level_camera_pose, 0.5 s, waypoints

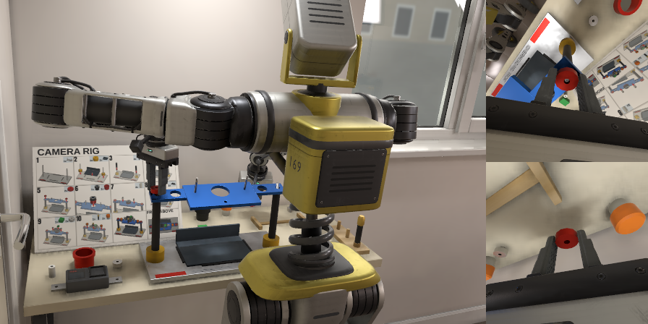R 82 612 1483, -4 94 35, -99 0 -11, 32. L -191 441 1111, 1 100 0, -77 0 63, 32. Base. Camera 668, 2 30 95, 100 -8 0
R520653621496594535401500489032 L452610528501600500423500563032 B500500500

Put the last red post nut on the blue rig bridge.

R526629603500594534400500499022 L452611528501600501423500563022
